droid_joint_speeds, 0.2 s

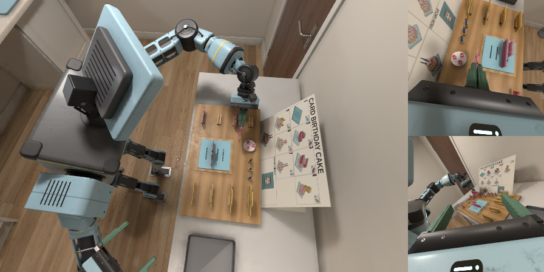R joints 29 41 64 139 -59 82 2, 311 -344 300, 64 77 -7, 74 -64 -22, 110. L joints -46 141 72 80 -39 61 -63, 595 138 150, 1 -67 -74, -100 -1 0, 1. Torso joints 394. Base. Camera 501 -273 898, -7 41 -91, 99 12 -3

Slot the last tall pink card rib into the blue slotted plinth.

[0.00, -0.01, 0.00, 0.00, 0.00, 0.00, 0.00, 0.00, 0.18, 0.04, -0.09, 0.69, -0.15, -0.49, 0.53, 1.00, 0.002, 0.000, 0.000, 0.00]
